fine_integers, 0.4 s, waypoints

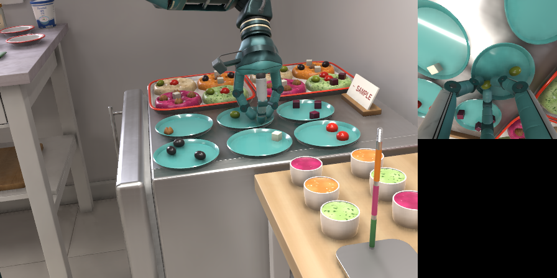R 573 180 872, 0 0 -100, -14 99 0, 16, tips 0 -17 153, 14 8 153, -15 8 153. Base. Camera 601 -752 1235, -14 90 -41, 99 11 -8
57282,18028,87244,-2268,31306,-18,1617,0,-1656,15278,1363,787,15270,-1460,843,15284,0,0,0

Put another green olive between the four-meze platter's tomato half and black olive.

56963,18469,89347,-2542,31294,-22,117,0,-1456,15078,970,591,15068,-1073,650,15073,0,0,3
